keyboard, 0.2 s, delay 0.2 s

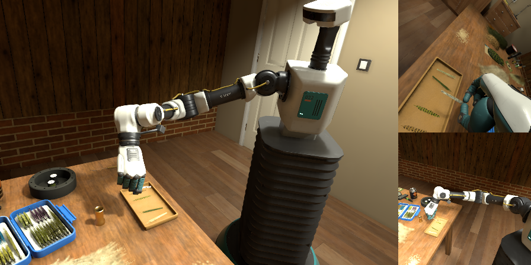R -159 472 640, -17 99 2, 46 9 -89, 0, tips 18 38 106, 19 55 107, 6 45 63, -10 43 56, -22 42 51. Camera 540, 4 38 92, 100 -9 0

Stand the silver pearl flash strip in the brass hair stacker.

> a18 r16 s23 e5 j6
